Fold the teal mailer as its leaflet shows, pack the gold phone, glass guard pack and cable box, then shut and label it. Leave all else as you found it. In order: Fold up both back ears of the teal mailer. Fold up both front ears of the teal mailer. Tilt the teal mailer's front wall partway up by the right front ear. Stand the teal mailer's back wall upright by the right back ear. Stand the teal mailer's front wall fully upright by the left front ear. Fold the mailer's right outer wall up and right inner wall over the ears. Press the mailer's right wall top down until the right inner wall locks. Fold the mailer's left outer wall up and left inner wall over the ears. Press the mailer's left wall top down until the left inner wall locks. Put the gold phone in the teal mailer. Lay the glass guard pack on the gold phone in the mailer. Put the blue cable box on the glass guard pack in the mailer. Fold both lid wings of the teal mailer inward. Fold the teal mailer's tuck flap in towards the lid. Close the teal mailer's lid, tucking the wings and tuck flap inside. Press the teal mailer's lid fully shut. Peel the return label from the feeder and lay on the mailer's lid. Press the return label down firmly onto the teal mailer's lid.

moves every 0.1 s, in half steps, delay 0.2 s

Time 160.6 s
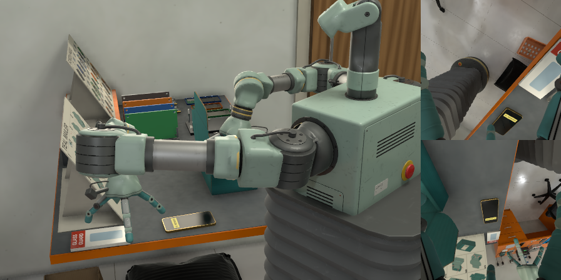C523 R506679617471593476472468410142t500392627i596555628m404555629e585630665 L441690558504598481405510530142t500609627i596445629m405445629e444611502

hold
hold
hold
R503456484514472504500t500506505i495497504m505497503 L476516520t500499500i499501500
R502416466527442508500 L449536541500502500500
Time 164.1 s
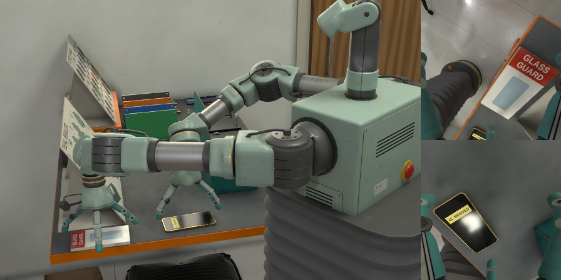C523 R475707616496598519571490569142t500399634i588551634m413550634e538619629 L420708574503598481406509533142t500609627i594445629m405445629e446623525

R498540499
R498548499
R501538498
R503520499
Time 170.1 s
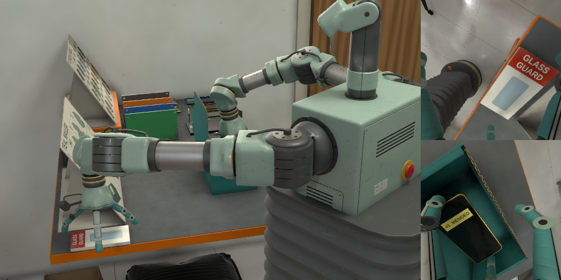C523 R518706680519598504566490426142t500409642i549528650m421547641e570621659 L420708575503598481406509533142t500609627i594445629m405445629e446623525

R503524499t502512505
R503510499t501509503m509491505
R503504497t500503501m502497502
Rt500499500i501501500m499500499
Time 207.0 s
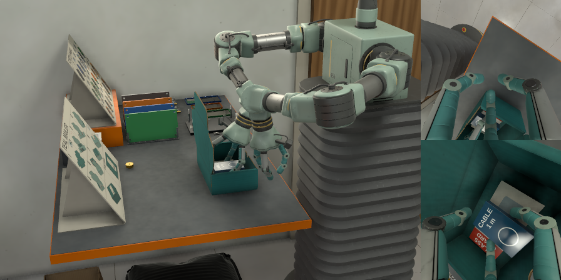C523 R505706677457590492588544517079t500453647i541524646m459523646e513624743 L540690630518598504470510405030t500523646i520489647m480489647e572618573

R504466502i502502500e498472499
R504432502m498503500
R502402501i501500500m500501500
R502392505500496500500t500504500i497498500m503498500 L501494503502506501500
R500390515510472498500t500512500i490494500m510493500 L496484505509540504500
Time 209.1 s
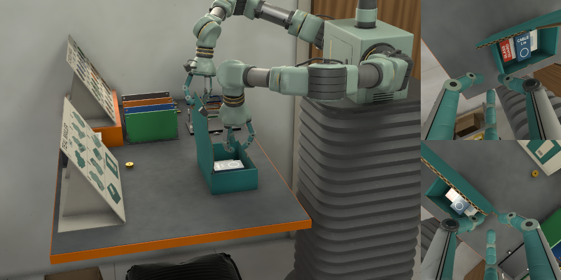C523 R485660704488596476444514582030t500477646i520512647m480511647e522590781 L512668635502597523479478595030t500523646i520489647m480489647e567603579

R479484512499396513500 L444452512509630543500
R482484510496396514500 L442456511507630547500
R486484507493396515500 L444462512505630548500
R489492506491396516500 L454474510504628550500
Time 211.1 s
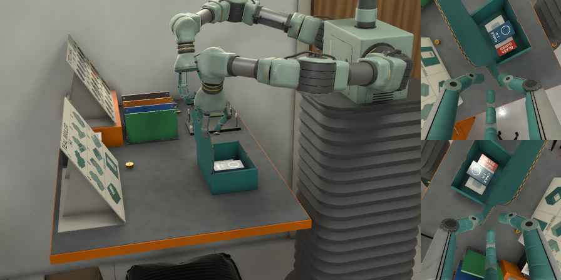C523 R479657706508594467402500478030t500477646i520512647m480511647e520596781 L495657638493594533598500522030t500523646i520489647m480489647e562602585

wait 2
R502530501e493516492 L502530501
R502560501501506498500e489530491 L500558500500498500500
R499572497502526490500 L497570501501476492500
R496560494504552482500 L493558501504450482500
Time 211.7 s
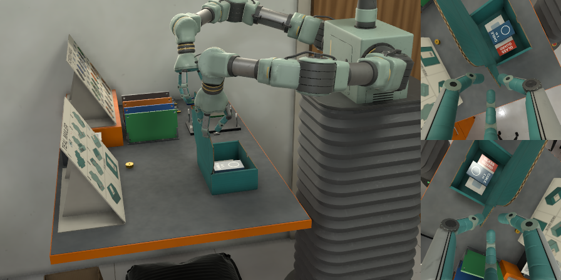C523 R479659706508594467402500478030t500477646i520512647m480511647e520598780 L495659638493594533597500522030t500523646i520489647m480489647e561604585

R494534493505576474500 L493534501506424472500
R497514497508594468500 L495516502506406468500
R505502502508608462500 L505504502508392462500
R517500506510618458500 L518500504509382460500
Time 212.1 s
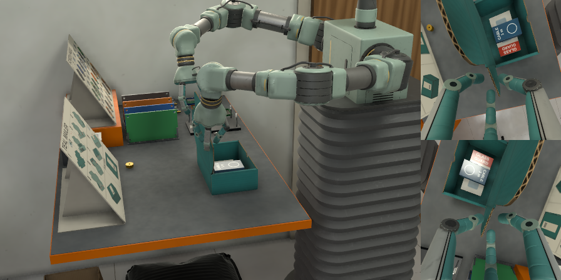C523 R478669705508594467401511507030t500477646i520512647m480511647e519602779 L493669638493594533587489548030t500523646i520489647m480489647e560609585

R528502506509624456500 L528500506511376457500
R537502501511628457500e504488506 L534502513509374456500e508500493
R540504489513626457500m498498500 L533504524506374457500
R539504480515620461500t500501500m498497500 L528504535501380459500m498504500
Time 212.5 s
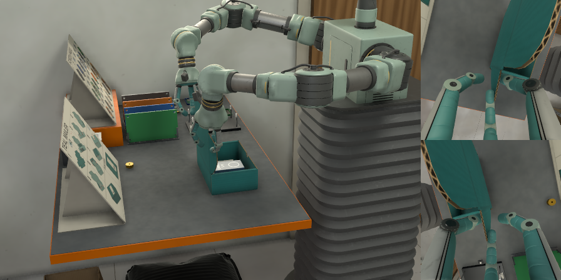C523 R480670706508594467430529566031t500476647i520512647m482514647e520601781 L495669639493594534536471589030t500523647i520489647m481486647e562609583

R537504471517602468500m498496500 L522504543499398464500m498505499
R533502465517582477500m498495499 L516502547495418472500
R528500462515554487500m498494499 L510500546493446481500m499506499
R523498464509526495500m499494499 L506496540493474490500m499506499
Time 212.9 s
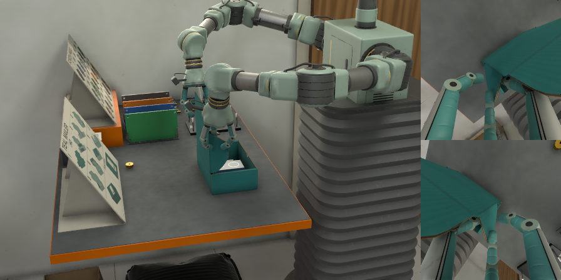C523 R486671703507595470490531595031t500477647i520512647m480515647e519597778 L499671644493595530469470590031t500523647i520489647m480485647e560608585

R517492486500472509500m498494500 L509492519497528507500m499506500
R511488509490420522500 L515488496500580524500
R503482528483380534500 L515484476502618538500
R498478534481368537500 L510478467503632543500
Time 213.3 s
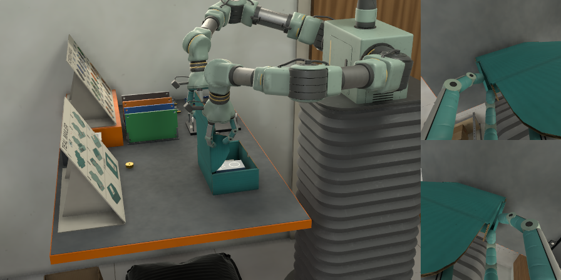C523 R489671699506596474498526596030t500477647i520512647m480511646e519596776 L500671649495596526462474588030t500523647i520489647m480489647e558607587

R493466536482382536500e510506535 L507466464502618540500
R490450537485410528500m500499500e514492533 L506450461501590531500
R489430543489462510500m501500500e520476533 L508428458507538514500m501500499
R487414544489514491500t500503500i497498500m504501500e522476534 L507414455512486497500t500497500i498501500m504499500
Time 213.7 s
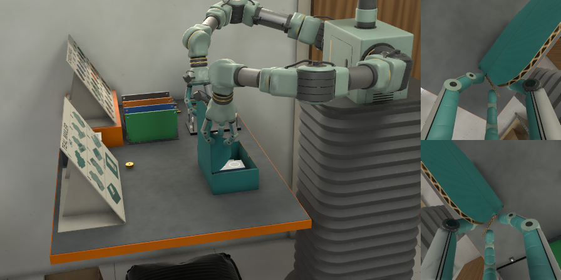C523 R488667704507595468433528569030t500477647i520512647m478508646e521597783 L502667644493595532532472591030t500523647i520489647m479491647e563605582

R482420529483560468500t500507497i490494496m511498496e516490529 L495420472527440479500t500493497i491505496m510502496
R477434507476586452500t500502500i497499500m503501500 L482434492542414466500t500497500i498501500m503499500
R474450489472598439500t500508497i490494495m510496496 L468450508553402456500t500493497i490506495m510504496
R471460476469600431500t500497501i502501501m497502501 L462460511556400448500t500502502i503498502m497498502
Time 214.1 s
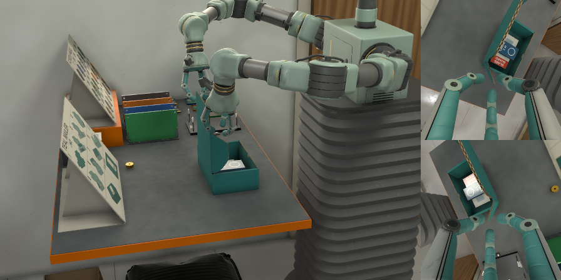C523 R486654710509591460440537571019t500482645i515509645m485508645e525594789 L502654638492591540525463590020t500519645i515491645m485492645e568603578

R471466472471598423500t500497502i503502502m497502502 L462466511559402443500
R475468469471590423500t500496502 L467470509557410442500
R484478477480564443500 L480478506542436455500t500501500i502499501
L490486502
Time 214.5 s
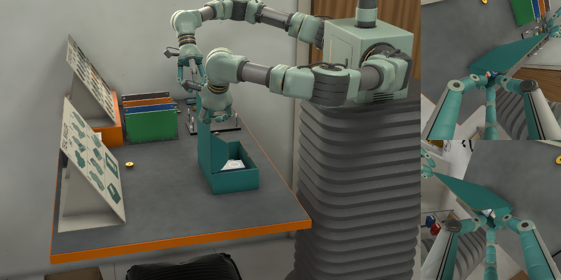C523 R482648706514580442495559580019t500481646i514508645m485509645e524598791 L496648640488580559471441575020t500519646i515491646m485491646e568607577

hold
R503496499499504497500 L502496501503496499500
hold
hold
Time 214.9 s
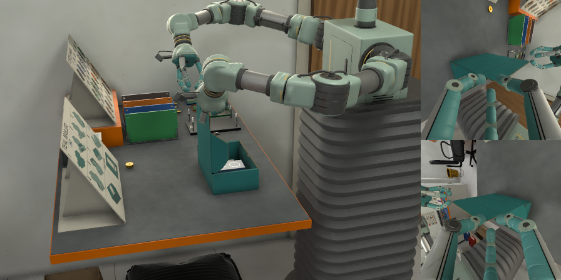C523 R479646703515571431532563571023t500480647i517510647m483510647e524601791 L493645641485571569441438551023t500520646i517490647m483490646e568611576

hold
R517510477498502504500 L507512523498496504500
R527522455497504507500 L509524548499494506500
R532532438498504510500 L506532564498492510500
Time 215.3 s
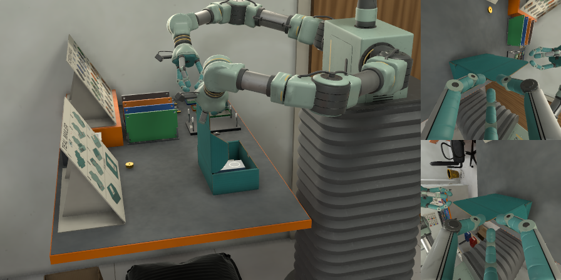C523 R479646703515571431533562571023t500480647i517510647m483510647e524602791 L493646641485571569441437551023t500520646i517490647m483490646e569611576

R527532440496502514500e488510479 L500532564498496514500
R515524456497486527500 L497522545493512525500e486514511
R507514479495470541500 L496514523489530539500e490508508
R500506496494456552500 L498504505484544550500
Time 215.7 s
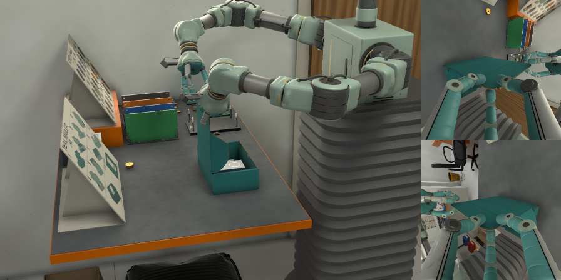C523 R483651693509570429528566570023t500480647i517510647m483510647e523603790 L493651651478570567445434551023t500520646i517490647m483490646e568614577

R501502503492452556500 L501502498482550555500
R509500504493456554500 L511500500483546554500
R522500505494460552500 L523500504482540549500
R536504507495460559500 L536502507480540555500
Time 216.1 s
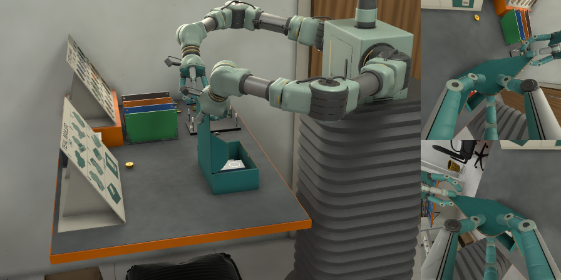C523 R483652693506570429490571569023t500480647i517510647m483510647e523606791 L492652652475570567480429567024t500520646i517490647m483490646e568615576

R546508510496456568500 L546508510476542564500
R550514511494458576500 L550516511472542573500
R548522511494462581500m502503500 L550524511470538576500m502498500
R540532509494472581500m504504499e528514545 L542532510472528577500t500499500m503497500
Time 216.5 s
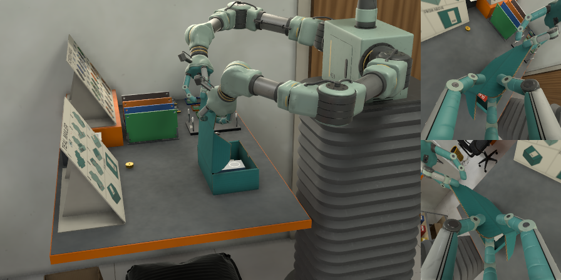C523 R489653694498568427450562560025t500480647i517510647m480507647e526607798 L498653653466568565519438576025t500521647i517490647m480492647e574617572

R532540508493480578500e525506537 L533540508473520574500m504497500
R525540503491484573500m505504499e519518531 L524542506476516568500m505496500
R520538500492486567500m506504499e517554532 L517540506478514563500m506496499
R514536498495484566500m506504499e515586526 L511538505477514562500e519536493
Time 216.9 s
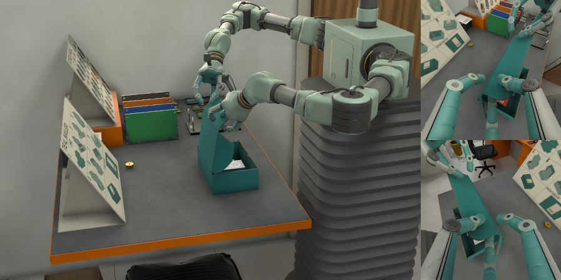C523 R493658695481562424423538551025t500479647i517510647m479508647e530609804 L503658654450562561548462579025t500520647i517490647m480491647e580620568

R505536498499482570500t500501500m506502499e513598519 L505538504469518565500t500499500m505498499e520562494
R509530500502486560500e513580515 L508530506472516553500
R520516505501494527500 L520516505488506523500t500499500m502499499
R535502509499504493500t500499500m500501500 L537502506505496494500
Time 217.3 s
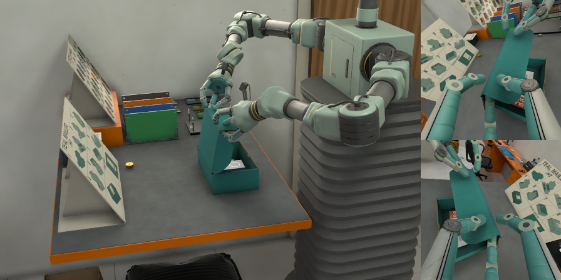C523 R495663695466548419409503540021t500481646i517510647m486511646e533622809 L504663655434548558565498576022t500519646i517490647m486489646e585629565

R552496512498510471500m499500500 L553496509516490474500m499500500
R555492514498512462500m497499501 L557492510517488466500m497501501
R547488512500514456500t500499501m497498501 L547488508520488461500m497502501
R525480507498516451500m497498501 L524480504522484455500t500500501
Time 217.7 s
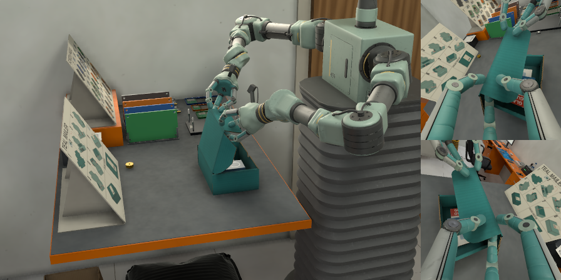C523 R502664696467550420411511543023t500480646i517510647m485512646e536623812 L511664656436550558562489578023t500519647i517490647m485488646e588631564

R498474499496522441500m498498500 L498474499528478447500t500501501m499502500
R478470495495526434500m499500500 L478472495533472442500
R466468493494530430500 L467468492536470439500t500501500e470468513
R470468504494530436500t500494500i506503500m495504500 L476468485534470445500t500508500i506497500m495497500
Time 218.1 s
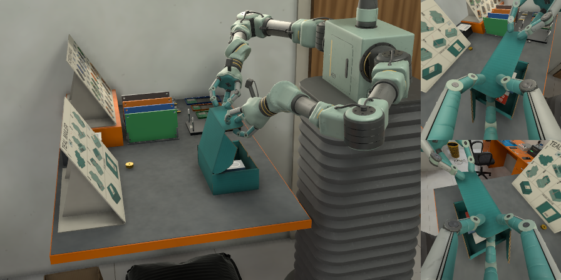C523 R504661697474557422421534551024t500480647i517510647m482510647e535619812 L513661656443557559550466580023t500519647i517490647m483490647e588628564

R488468527493528447500t500485500i514508500m487508500 L499468469527474455500t500518499i513493500m488492500
R503470552495524458500t500478500i520511500m481511500 L523470453523476464500t500524499i519489500m481489500
R514470567494522464500t500476500i522513500m478513500 L539470443519478471500t500524499i522487500m478487500
R514476561495518472500t500483499e540492542 L540474450515482476500t500515500
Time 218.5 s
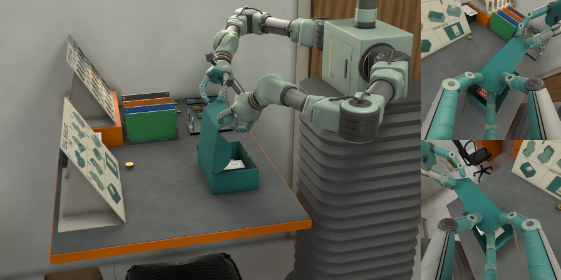C523 R499657699482562423446559560043t500470647i525514647m475515647e534615809 L510657653451562561522441577043t500532647i525486647m475486647e585624565

R511484540t500491499 L526482466509488484500
hold
hold
R499498502
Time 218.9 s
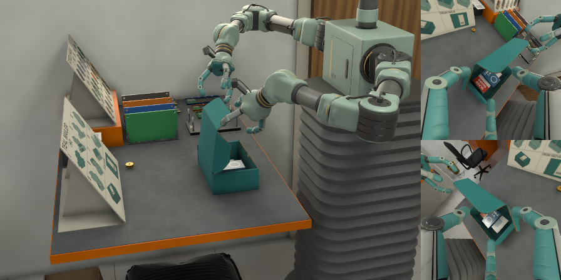C523 R502653708484562423461567563084t500449647i543525647m457525647e540614816 L516653646453563562507433574084t500551647i543475647m457475647e593622561

hold
R502496501501500498500e495488496 L503498503500502500500e497494501
R494500504504490495500e486492487 L499502506500512496500
R481506507507476490500 L489508510499526488500
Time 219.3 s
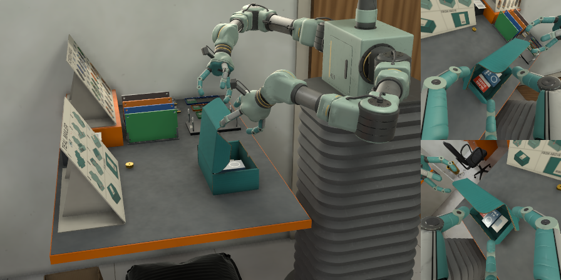C523 R501654708485563424462568563086t500449646i544525647m456526647e541613817 L515653645454563562506433574085t500551647i544475647m456475647e594622560

R466514507507466485500 L472516503501536483500
R453516503506460483500 L456518491503542479500
R446516498502458481500 L444514477506542483500
R445514495499458482500 L440510467507540485500
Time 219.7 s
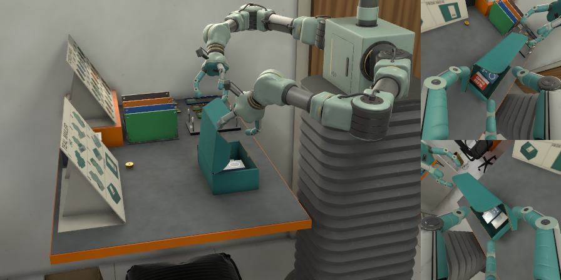C523 R497656709501566425458568560086t500449646i544525647m456526647e536614812 L512656646470566568513432572085t500551647i544475647m456475647e587622564

R448514494497458481500 L438508461510536487500
R450514493495458482500 L437510461510536487500
R453518488493458481500 L439516470514536489500
R455526482490460482500 L443522485517540488500
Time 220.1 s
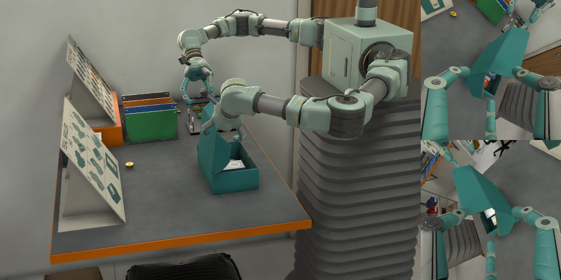C523 R488659709526564428453573549086t500449646i544525647m456526647e526616799 L502658640491565576521427565085t500551647i544475647m456475647e574623571

R463528475489460482500 L463528505519540487500
R476524471487464481500 L485528519521540488500
R499516473487474485500 L510520526519528493500
R522506479486486492500 L526510529516516498500
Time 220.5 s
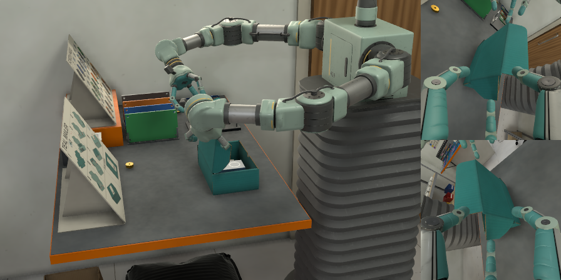C523 R482663706546558432451580535086t500449646i544525647m456526647e518619783 L495662639511558581528420553085t500551647i544475647m456475647e562624583

R540500485486494496500 L536504527514506502500
R547498488487498499500 L539500531512502503500
R545500483488500497500 L533500534512500503500
R543502473488500497500 L526502545512500503500m499500500
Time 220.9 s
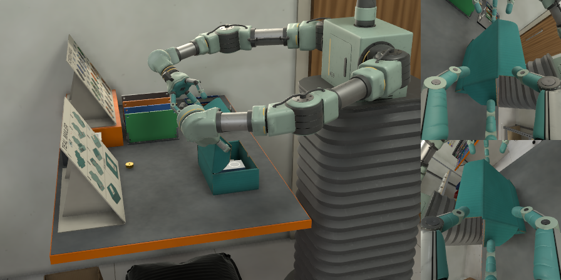C523 R485664702555549432453585524086t500449646i544525647m456526647e516624775 L499664644520549585532415542085t500551647i544475647m457475647e558629587

R532500462488500497500m500499500 L512500547513498501500
R523498458488500497500 L502500549513498501500
R515496467 L499496537510500502500
R509496480
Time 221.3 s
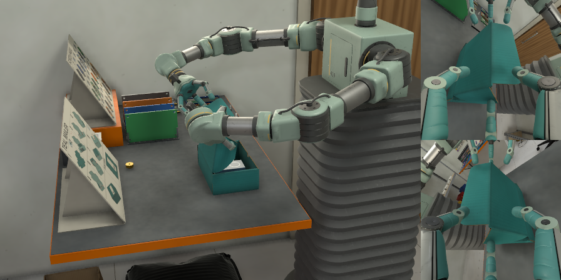C523 R491665697556544429455587518086t500449646i544525647m455526647e517627777 L501665651519544588532413536086t500551647i544475647m455474647e560633586

Lm502500500
Rm502499499
Rm503498499
Lm503500500
